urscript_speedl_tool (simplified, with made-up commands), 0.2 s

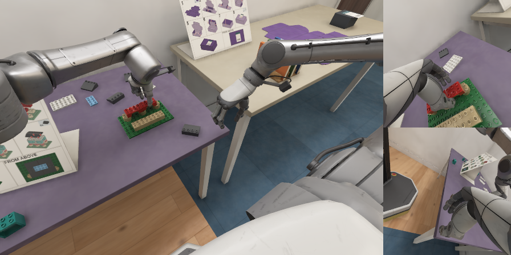R 128 452 423, 1 100 -2, -95 1 -33, 42, tips 14 21 134, 26 80 136, 7 80 136, -11 43 71. L -178 470 559, 1 100 0, 56 0 -83, 42, tips 14 -22 134, 26 -80 136, 7 -80 136, -11 -44 71. Base. Camera 535, 0 75 66, 100 0 0

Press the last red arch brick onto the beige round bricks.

right: speedl(in_tool([0.000, 0.000, 0.000, 0.00, 0.00, 0.00]), a=5)
right: rq_move(151)
right: set_thumb([0.000, 0.000, 0.000])
right: set_index([0.000, 0.000, 0.000])
right: set_middle([0.000, 0.000, 0.000])
right: set_ring([0.000, 0.000, 0.000])
left: speedl(in_tool([0.002, 0.069, -0.032, -0.34, -0.02, 0.00]), a=5)
left: rq_move(152)
left: set_thumb([0.000, 0.000, 0.000])
left: set_index([0.000, 0.000, 0.000])
left: set_middle([0.000, 0.000, 0.000])
left: set_ring([0.000, 0.000, 0.000])
set_base([0.000, 0.000, 0.00])
